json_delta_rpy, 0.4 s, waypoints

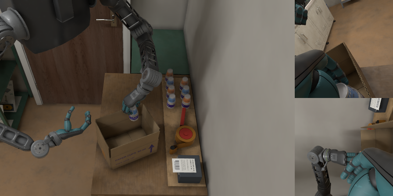R 299 -134 384, -41 79 45, 65 60 -47, 53, tips 15 13 124, 21 81 126, 4 81 125, -12 81 122. L 371 114 258, -5 14 -99, 31 94 12, 35, tips 15 -21 124, 21 -70 125, 4 -72 126, -12 -65 121. Base. Camera 1010 -547 1398, -42 50 -76, 74 68 5

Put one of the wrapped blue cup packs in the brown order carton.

{"right": {"position": {"x": 0.0, "y": 0.1, "z": 0.0}, "thumb": {"thumb_x": -0.1, "thumb_y": 0.3, "thumb_z": 0.0}, "index": {"index_x": 0.0, "index_y": -0.5, "index_z": -0.7}, "middle": {"middle_x": 0.0, "middle_y": -0.2, "middle_z": 0.0}, "ring": {"ring_x": 0.0, "ring_y": 0.4, "ring_z": 0.0}}, "left": {"position": {"x": -0.8, "y": 0.9, "z": -119.8}, "rotation": {"roll": 0.0, "pitch": -0.2, "yaw": 0.0}, "grip": 0.21, "thumb": {"thumb_x": 0.8, "thumb_y": -11.0, "thumb_z": -2.0}, "index": {"index_x": -0.1, "index_y": 5.0, "index_z": -0.9}, "middle": {"middle_x": 0.0, "middle_y": 5.0, "middle_z": -1.0}, "ring": {"ring_x": 0.0, "ring_y": -0.8, "ring_z": 0.0}}, "base": {"forward": 0.1, "left": 0.2, "turn_left": 0.0}}
